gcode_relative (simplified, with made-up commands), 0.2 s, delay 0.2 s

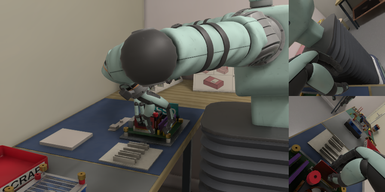R 385 4 72, -3 -2 -100, 14 99 -3, 3, tips 12 31 105, 21 46 106, 6 47 105. L 275 219 132, -1 0 -100, 87 50 -1, 25, tips 12 -21 104, 20 -58 105, 6 -58 105. Base. Camera 82 979 449, 28 -92 -27, -96 -29 0

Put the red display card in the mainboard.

T1 G91 G1 X0.3 Y-0.3 Z0.7 A0.0 B0.0 C0.0 S8.4
T1 M100 (thumb) 0.4 -1.5 0.1
T1 M100 (index) -0.5 2.2 0.4
T1 M100 (middle) -0.3 2.1 0.3
